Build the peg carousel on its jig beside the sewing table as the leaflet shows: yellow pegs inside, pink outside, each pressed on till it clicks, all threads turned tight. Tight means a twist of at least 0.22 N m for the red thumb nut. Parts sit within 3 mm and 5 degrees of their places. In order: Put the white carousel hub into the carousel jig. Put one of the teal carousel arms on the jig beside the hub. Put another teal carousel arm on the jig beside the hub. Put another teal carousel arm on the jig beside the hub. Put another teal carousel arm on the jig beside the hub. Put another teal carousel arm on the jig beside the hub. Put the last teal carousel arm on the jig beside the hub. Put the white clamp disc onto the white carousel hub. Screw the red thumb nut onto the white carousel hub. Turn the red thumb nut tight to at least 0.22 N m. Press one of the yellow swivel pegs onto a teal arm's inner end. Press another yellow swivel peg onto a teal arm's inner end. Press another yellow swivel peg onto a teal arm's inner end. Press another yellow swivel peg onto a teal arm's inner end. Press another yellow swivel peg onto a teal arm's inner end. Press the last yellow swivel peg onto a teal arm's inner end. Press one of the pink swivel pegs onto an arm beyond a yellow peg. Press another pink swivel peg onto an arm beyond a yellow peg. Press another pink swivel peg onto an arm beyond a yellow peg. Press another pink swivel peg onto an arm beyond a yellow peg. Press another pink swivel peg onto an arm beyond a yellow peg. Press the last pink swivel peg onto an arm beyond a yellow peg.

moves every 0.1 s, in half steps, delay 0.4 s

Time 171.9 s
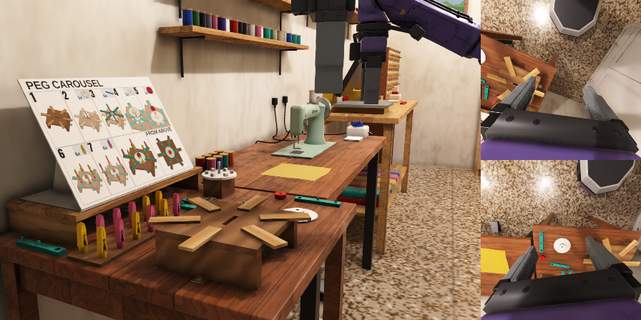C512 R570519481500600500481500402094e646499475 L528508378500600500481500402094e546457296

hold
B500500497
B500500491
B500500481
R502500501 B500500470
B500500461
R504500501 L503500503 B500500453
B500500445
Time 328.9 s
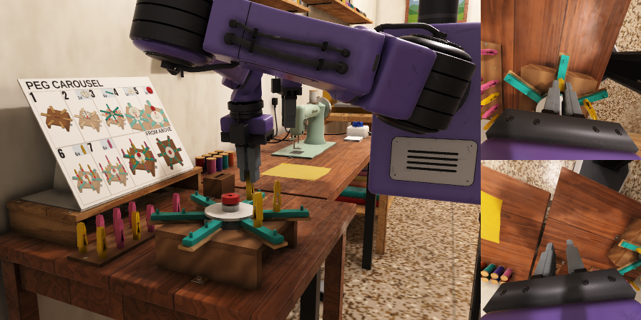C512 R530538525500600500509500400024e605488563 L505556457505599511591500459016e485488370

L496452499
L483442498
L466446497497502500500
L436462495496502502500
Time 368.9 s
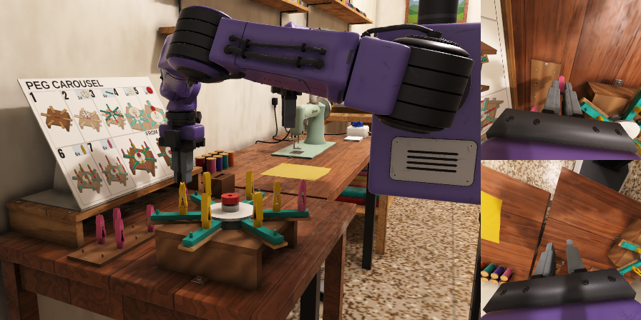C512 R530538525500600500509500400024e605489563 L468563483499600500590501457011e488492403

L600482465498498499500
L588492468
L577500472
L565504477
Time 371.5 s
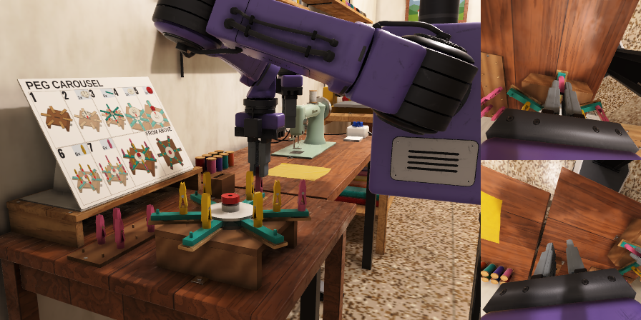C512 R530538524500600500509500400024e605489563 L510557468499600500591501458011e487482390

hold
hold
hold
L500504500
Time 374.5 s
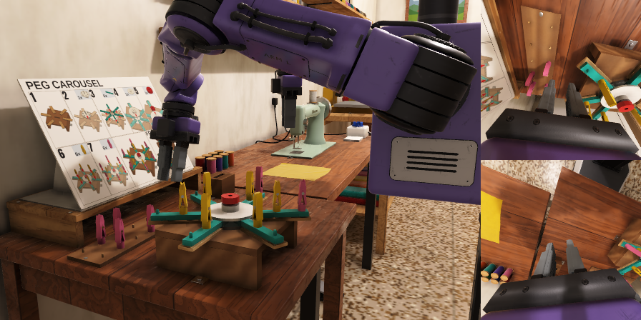C512 R530538525500600500509500400024e605488563 L460560464488595473590499457024e490482401

hold
L497504500
hold
hold
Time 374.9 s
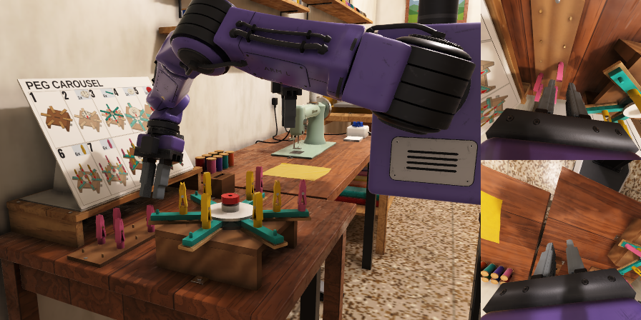C512 R530538525500600500509500400024e605488563 L451568463485594468590499457024e490489407

L502514501
L502528501
L502536501
L500534500
L500522500
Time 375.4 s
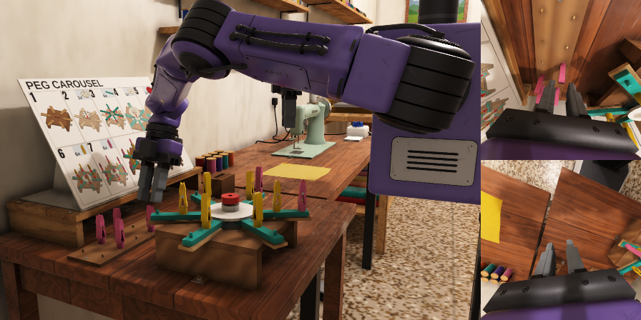C512 R530538525500600500509500400024e605489563 L451570463485593468590500457024e490491407

L500512500500500503476
L500506500
hold
hold
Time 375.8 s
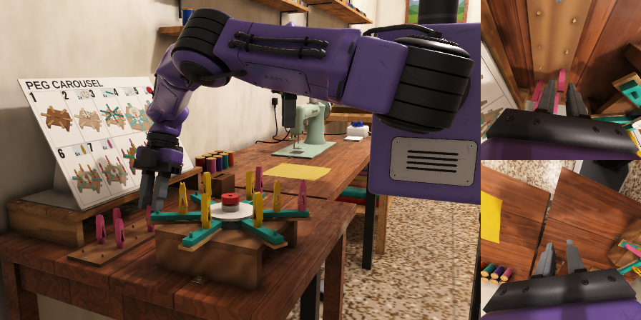C512 R530538525500600500509500400024e605489563 L451575463485593468590500457024e490494408

hold
L500496500
L500484500
L498464499
L503444497
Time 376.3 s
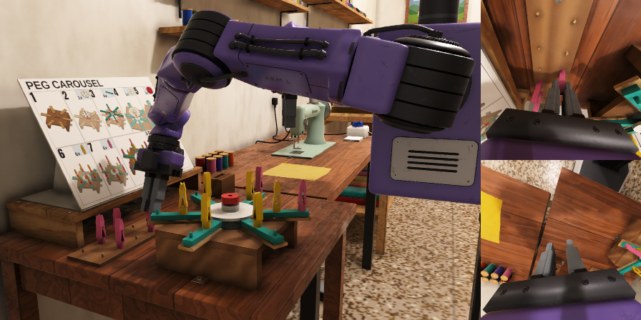C512 R530538525500600500509500400024e605488563 L451576463483593468590501457011e490495408

L512426489500492500500
L525414480501482498500
L537402469500472497500
L548394460498466499500
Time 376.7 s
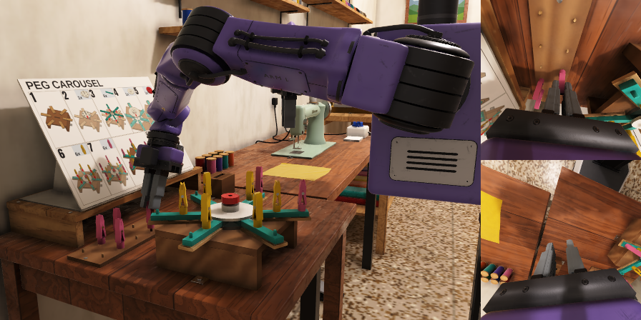C512 R530538525500600500509500400024e605489563 L451573463483593468590501457011e490493408

L556392451498462499500
L564394444498462499500
L575406438498462499500
L583420429498462499500
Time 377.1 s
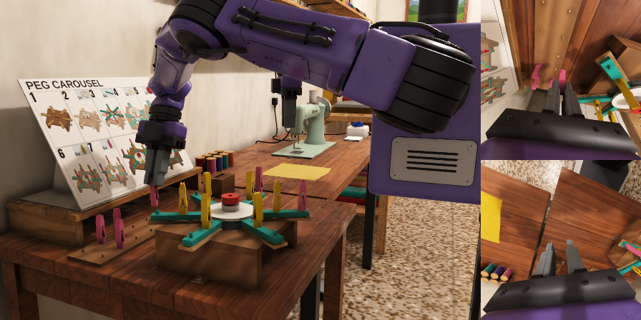C512 R530538525500600500509500400024e605489563 L455558459487593467594501466011e490484403

L592440421498460499500
L599456416498460499500
L603474415500462497500
L604488413500462497500
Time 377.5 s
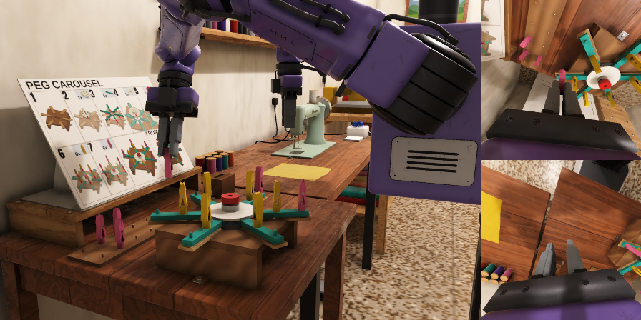C512 R530538525500600500509500400024e605489563 L466541450494594465599501487011e492472393

L606496412500462497500
L604500410497462497500
L603504412498462499500
L600510418498464499500
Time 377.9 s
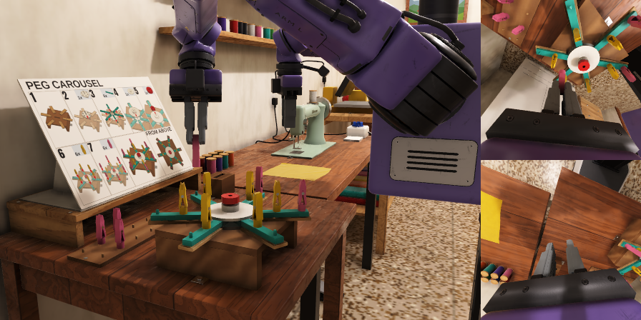C512 R530538525500600500509500400024e605489563 L482534436502594465600501509011e495466377

L591524425498466499500
L579538436498468499500
L562552450498472499500
L544562464498474499500
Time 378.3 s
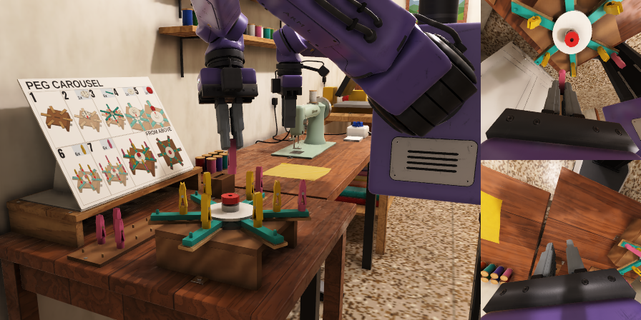C512 R530538525500600500509500400024e605489563 L497534423509594466596501528011e497467359

L528562477500478497500
L517558486500482497500
L511548494500488500500
L505538497
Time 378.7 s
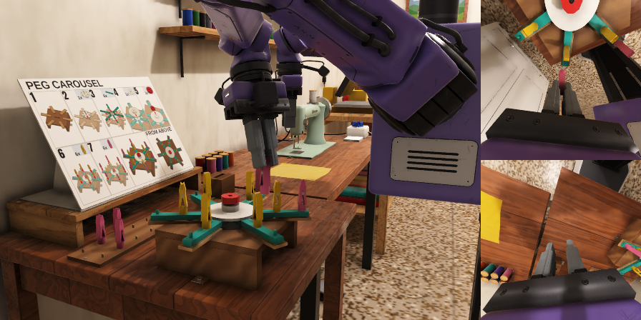C512 R530538524500600500509500400024e605489563 L512540411516594468588501547011e498472347

L503524500502496501500
hold
hold
hold
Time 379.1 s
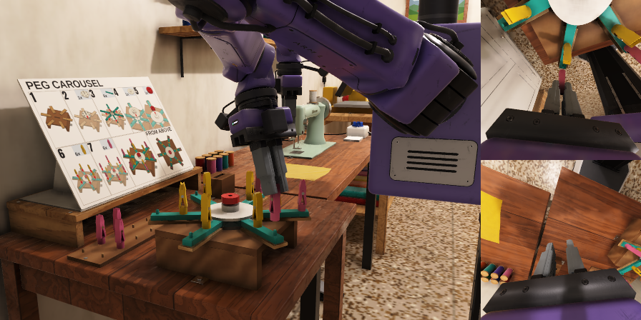C512 R530538525500600500509500400024e605489563 L515550409520593470583501556011e497478344

hold
L497504500
L497510500
L497514500498500499500
L500514500
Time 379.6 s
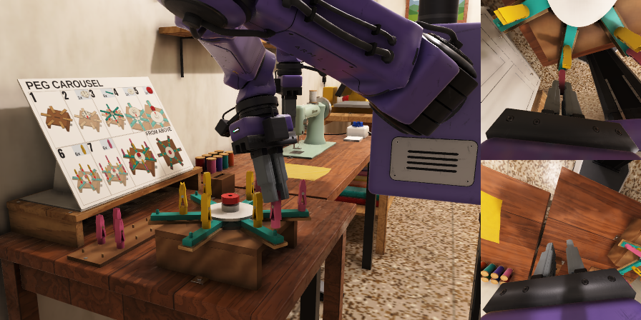C512 R530538525500600500509500400024e605489563 L515552409520594471582500557011e496480344

L500516500
L500518500
L500520500
L500520500
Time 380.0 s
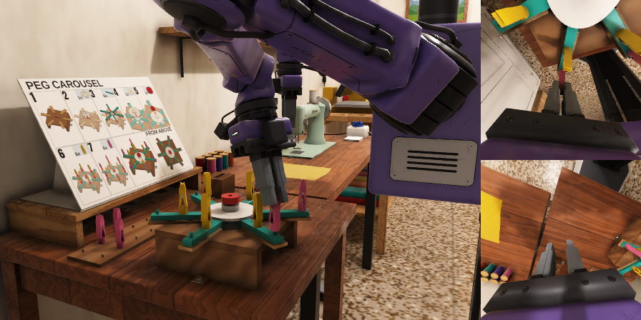C512 R530538525500600500509500400024e605489563 L515554409520593470582500557011e496480344

hold
L500510500
L500500500
L500492500
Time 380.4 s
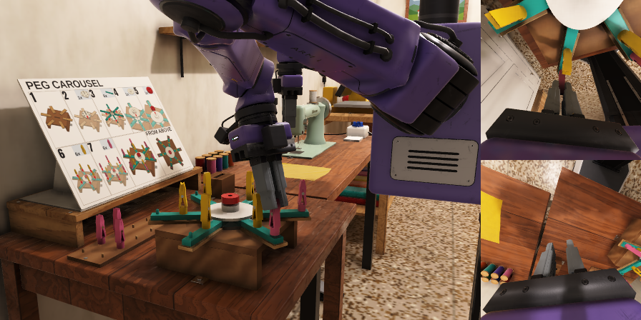C512 R530538525500600500509500400024e605488563 L515556409520593469582501557011e495480345

L500490500
L500490500
hold
hold
hold
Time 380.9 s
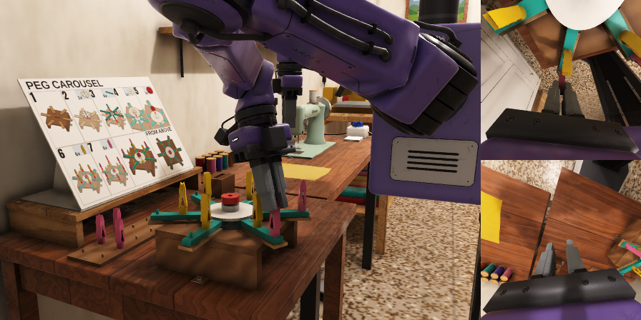C512 R530538525500600500509500400024e605489563 L515556409520593470582501557011e495481345

hold
L500504500
L502508501
L502508501
L500504500500502500513
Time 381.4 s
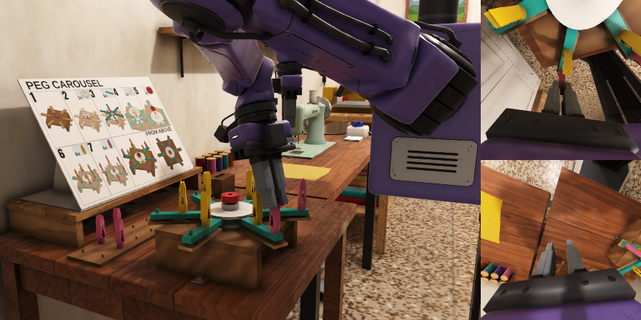C512 R530538525500600500509500400024e605489563 L515555409520593470582500557011e496480345

hold
hold
hold
hold
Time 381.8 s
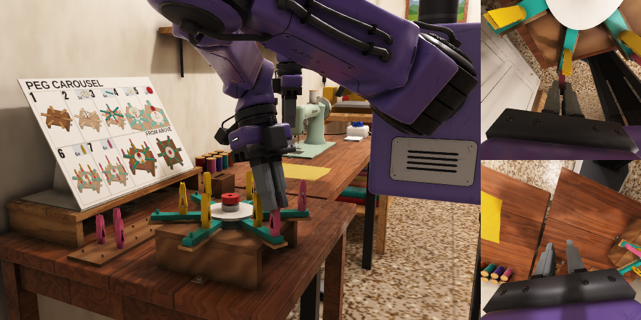C512 R530538525500600500509500400024e605488563 L515556409520593470582500557011e495481345

hold
hold
hold
L500496500
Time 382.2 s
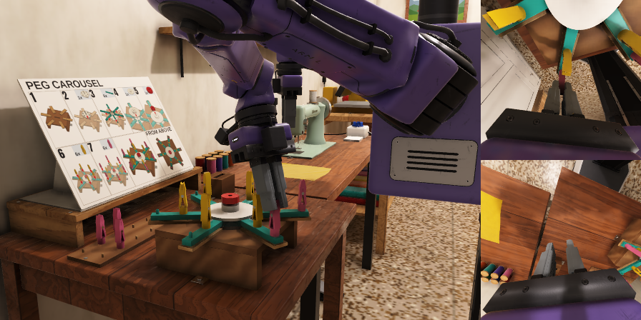C512 R530538525500600500509500400024e605489563 L515556409520593470583500556016e495481345

L500476500e504500493
L497454500e510490488
L480446501503508503500
L458450503506518502500
L427460505509528505500
L401466507509534505500
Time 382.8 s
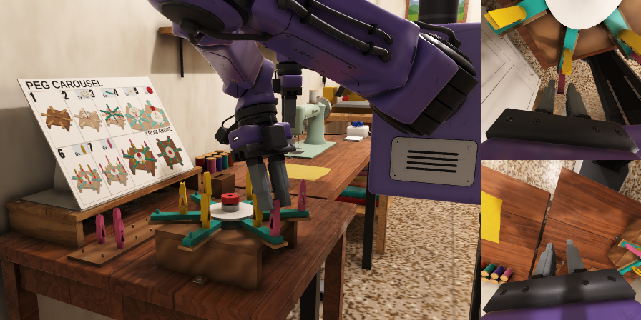C512 R530538525500600500509500400024e605489563 L515555409520593470583500556024e495481345

L383472510512538505500
L376480515513542506500
L374492523515544505500
L376506533515544505500
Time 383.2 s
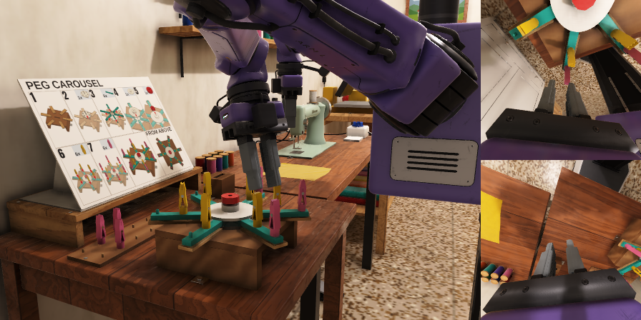C512 R530538525500600500509500400024e605489563 L509546409516594471587500549024e498478343

L383524544515544505500
L388538553515542505500
L397552561516542503500
L402558564516542500500
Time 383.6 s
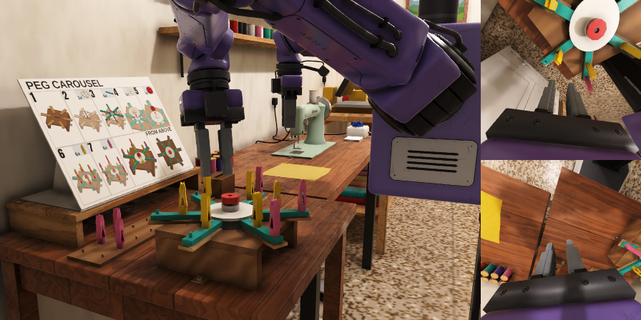C512 R530538525500600500509500400024e605489563 L489542412508597476596499527024e499475344

L407562568516544500500
L410564567516544500500
L413564567516542500500
L418562564515540497500
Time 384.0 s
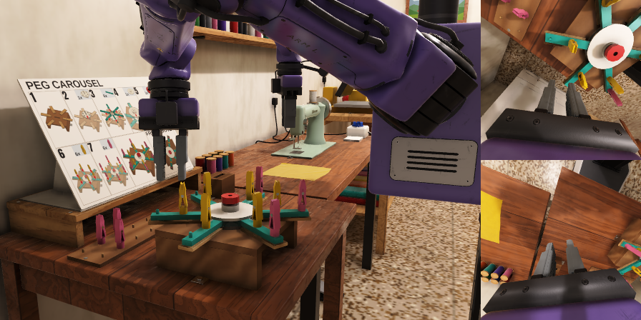C512 R530538525500600500509500400024e605488563 L470547420501599483600499503024e494476351

L427558556515536497500
L437554548513532498500
L452548537510524501500
L466540527507516501500
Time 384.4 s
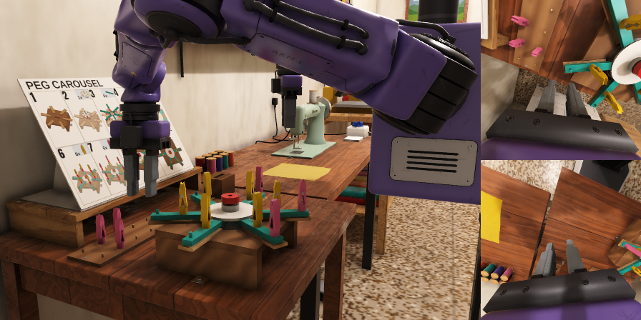C512 R530538525500600500509500400024e605488563 L454558431499600491597499478024e488482362

L483528517
L492514509
hold
L499500502500500500500
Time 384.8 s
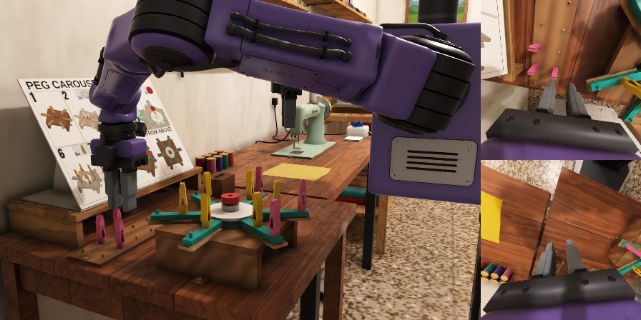C512 R530538525500600500509500400024e605488563 L443567440500600498591499460024e484489371

L500500500
hold
hold
L501516498
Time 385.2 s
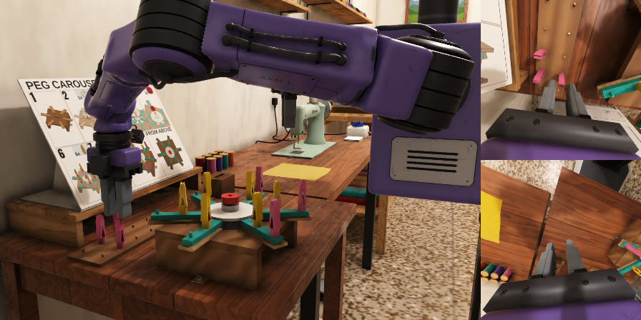C512 R530538525500600500509500400024e605488563 L440570442500600500590500456024e484492374

L501530498
L503536500
L502532501
L500522500
L500512500502500501476
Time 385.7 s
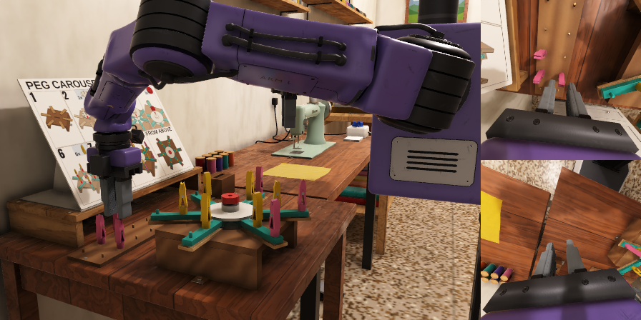C512 R530538525500600500509500400024e605488563 L440570442500600500590500456024e484492374

L501506498
L501504498
hold
L500500500
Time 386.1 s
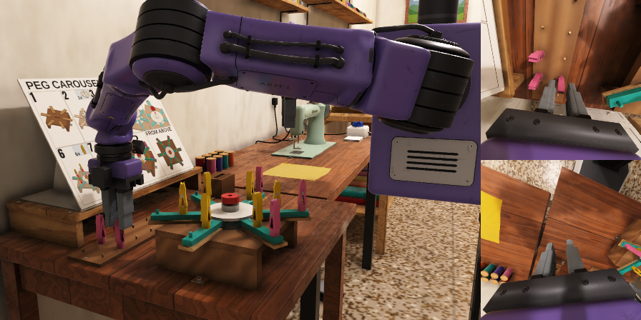C512 R530538525500600500509500400024e605489563 L441576442500600499590500456024e483495374

L500492500
L500480500
L500462500
L503444500
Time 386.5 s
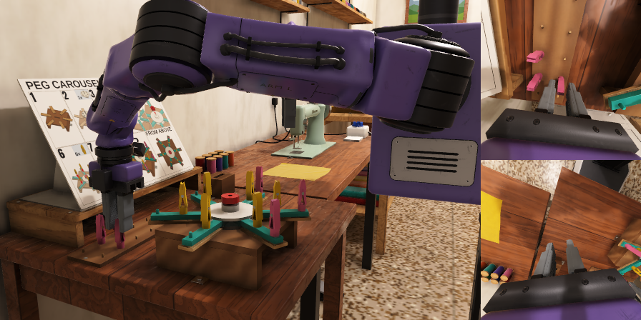C512 R530538525500600500509500400024e605489563 L441577442500600500590500456024e483495374

L512430492
L525422480
L543418463498498499500
L559418448
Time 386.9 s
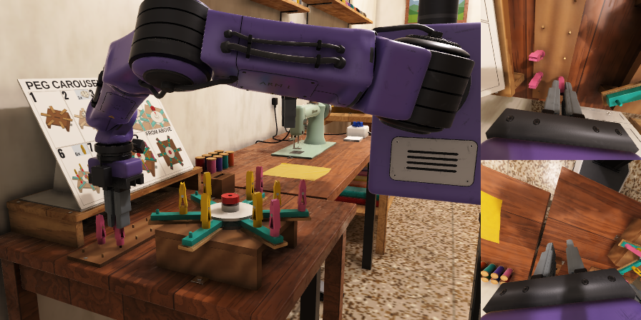C512 R530538525500600500509500400024e605489563 L441575442500600500590500456011e483494373

L573432434
L585448426
L589468421
L589482421
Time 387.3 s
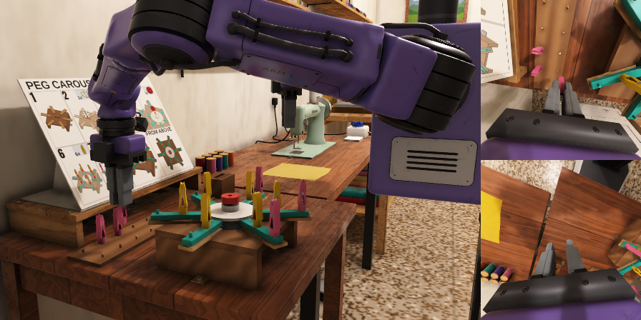C512 R530538525500600500509500400024e605489563 L444562439499600500590501457011e485487368

L585492426
L580498432
L571502440
L563504446
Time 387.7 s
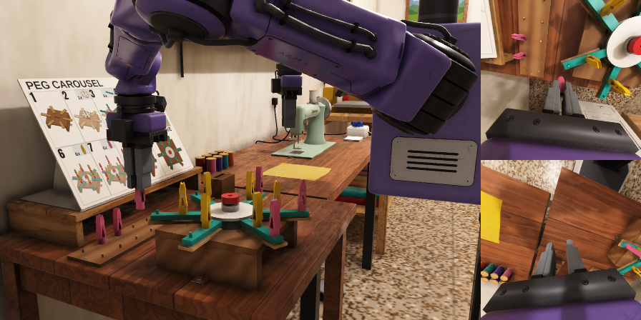C512 R530538525500600500509500400024e605489563 L457552427499600500590501457011e492482352

L553506454
L547506461
L537510469
L528510477
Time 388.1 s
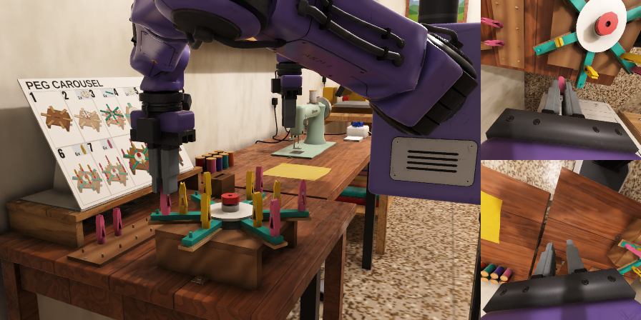C512 R530538525500600500509500400024e605489563 L469551417499600500590501457011e499483337

hold
L507504492
hold
hold
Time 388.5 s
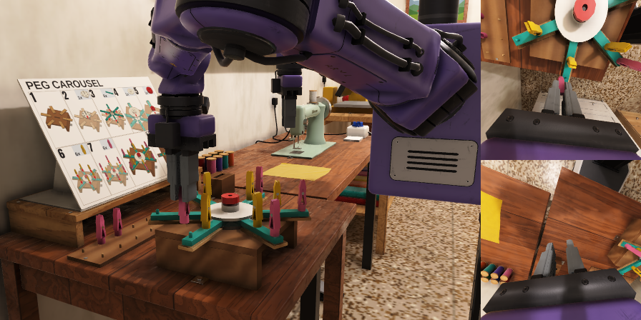C512 R530538525500600500509500400024e605489563 L479552408500600500590500457011e505487329

hold
L500506500
L499512502
L499518502
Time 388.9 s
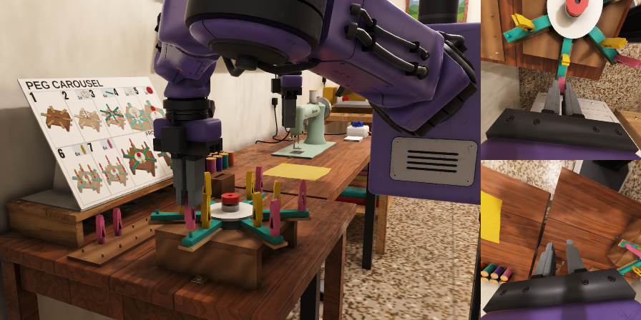C512 R530538525500600500509500400024e605489563 L481553406500600500590500457011e506488327

L499518502
L500518500
L500518500
L500520500
L500520500
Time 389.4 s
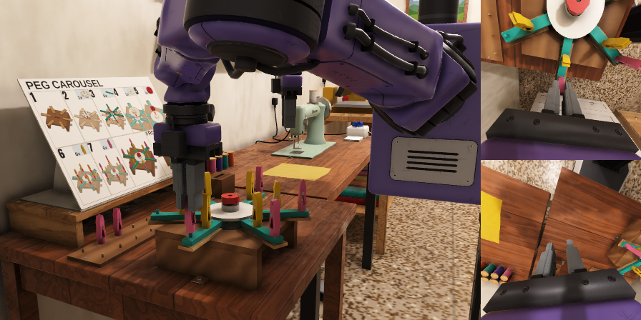C512 R530538525500600500509500400024e605488563 L481555407500600499590500457011e506488327

L500518500
L500510500e500512494
L500500500
L501492498
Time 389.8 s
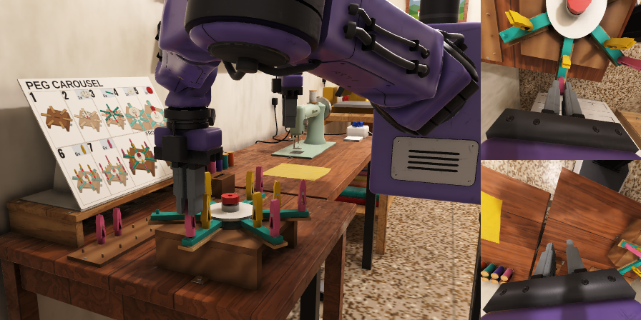C512 R531538525500600500509500400024e605488563 L481556407499600499590500457011e505489328

L501490498
hold
L502492501
hold
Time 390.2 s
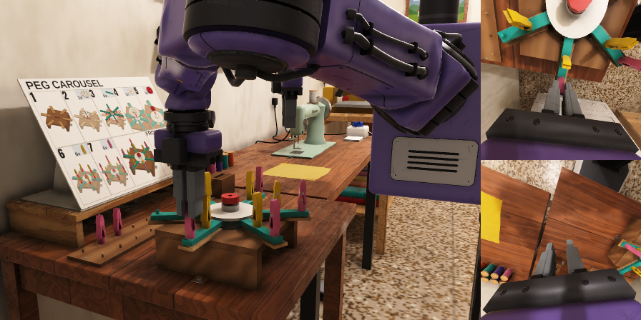C512 R530538525500600500509500400024e605489563 L481557407500600499590500457011e505490328

hold
hold
L500504500
L500510500
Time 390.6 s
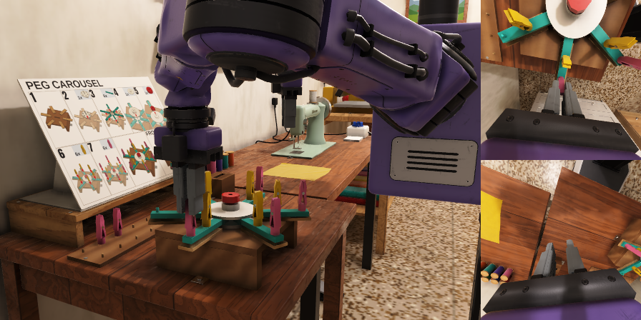C512 R530538525500600500509500400024e605488563 L481556407500600499590500457011e505490327

hold
L500504500500498500513
hold
hold
hold
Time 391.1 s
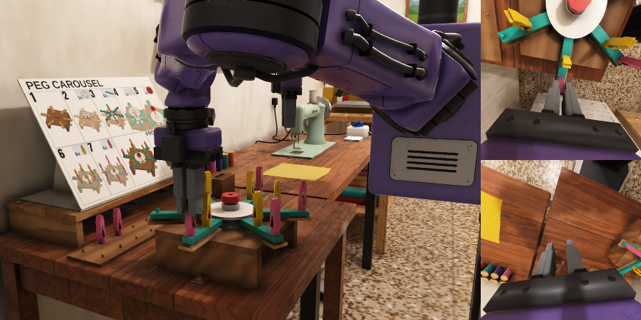C512 R530538525500600500509500400024e605488563 L481556407500600500590500457011e505490327

L500496500
L500476500
L497454500
L485444511
L469448523500502500500
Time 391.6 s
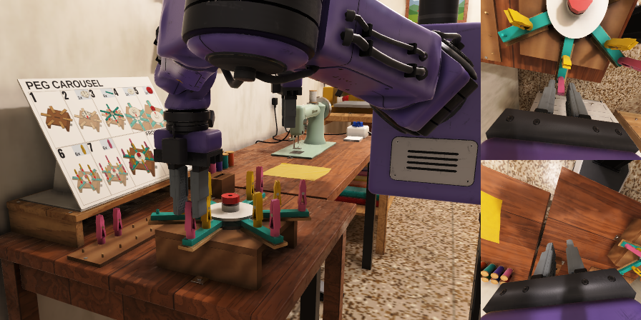C512 R530538525500600500509500400024e605488563 L481557407500600500591500458024e505490327

L442462545
L421478564
L405496576
L398510581
